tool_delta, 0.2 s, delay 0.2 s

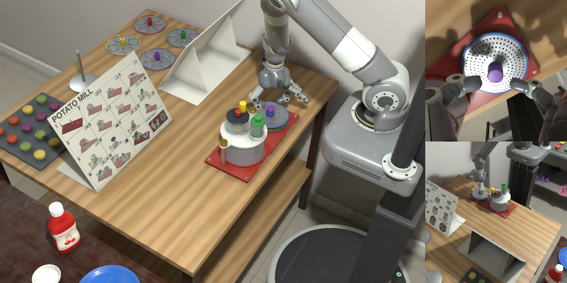R 216 1289 1430, 2 100 0, 95 -1 30, 43, tips 0 -34 158, 30 125 157, 0 32 160, -30 124 157. Camera 1373, 0 72 69, 100 0 0

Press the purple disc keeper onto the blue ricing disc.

R504505467500500500542t500477518i500500499m500523518r500500500
